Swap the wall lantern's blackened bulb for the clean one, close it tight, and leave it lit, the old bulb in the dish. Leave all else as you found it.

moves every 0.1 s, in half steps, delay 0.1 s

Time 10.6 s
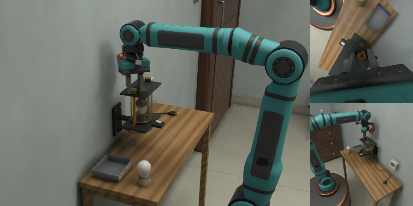C525 R485661629500600500406500466034

R502498498500644500500
R502498498500644500500
R502498499500646500500
R502498499500642500500
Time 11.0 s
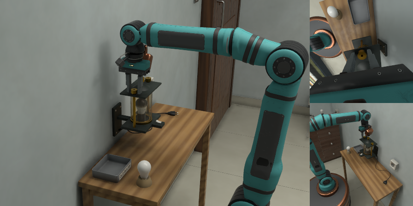C525 R485661629499600500412500547034

R502498499500608500500
R501498498500562500500
hold
hold
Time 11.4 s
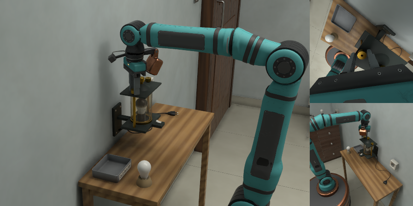C525 R485661629499600500460499592034

hold
hold
R503496499500490500466
R503496499500474500500
R503496499500436500500
